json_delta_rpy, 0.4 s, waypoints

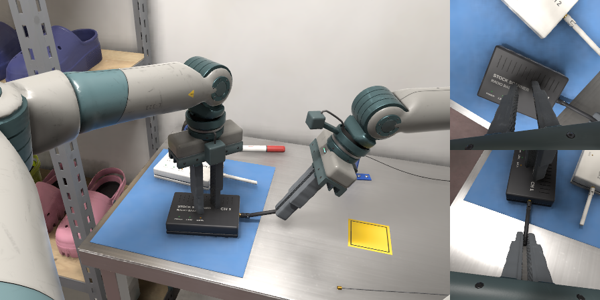R 524 -199 38, 29 44 -85, 84 -55 0, 8. L 608 -72 42, 0 0 -100, 0 -100 0, 25. Camera 77 192 541, 74 -42 -53, -49 -87 1

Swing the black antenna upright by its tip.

{"right": {"position": {"x": 20.6, "y": 30.7, "z": 43.3}, "rotation": {"roll": 0.3, "pitch": -0.2, "yaw": 0.0}, "grip": 0.05}, "left": {"position": {"x": 0.3, "y": 0.0, "z": -6.9}}}
